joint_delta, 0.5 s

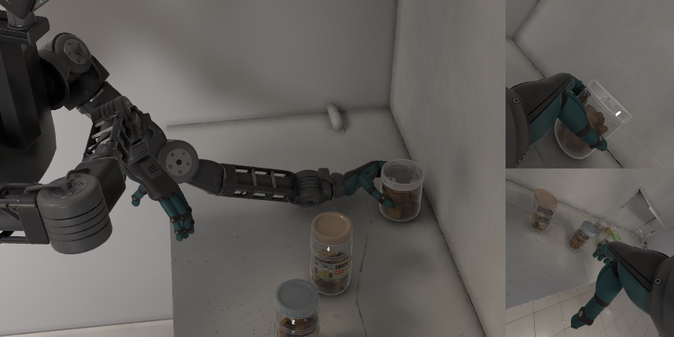R joints 101 2 -97 117 74 -107 127, 340 63 254, -6 -10 -99, 96 -29 -3, 96, tips 15 -24 116, 21 118 117, 4 118 118, -13 118 114. L joints 39 2 56 39 122 -23 -79, 733 529 73, 98 -16 -13, -18 -97 -18, 92, tips 15 13 122, 21 -95 125, 4 -93 126, -13 -90 122. Torso joints 483. Base. Camera 981 -1034 1349, -29 73 -61, 94 35 -3

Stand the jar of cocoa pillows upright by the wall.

Rt499499500m500500500r500500500 L511511523461509478468485t500473503i499527500m500512499r500505500 B500500500
